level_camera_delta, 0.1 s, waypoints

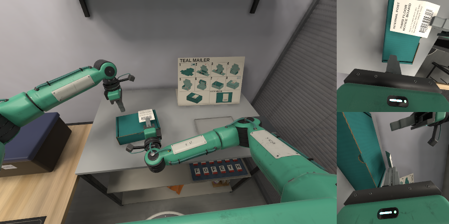R -99 498 420, -24 5 97, -2 -100 5, 0. L -232 479 482, 12 99 -11, 26 -14 -96, 0. Base. Head -6 46. Camera 624, 0 72 69, 100 0 0

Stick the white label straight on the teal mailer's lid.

R470501493500499500499 L500500500500500500501 B500500500 E501500
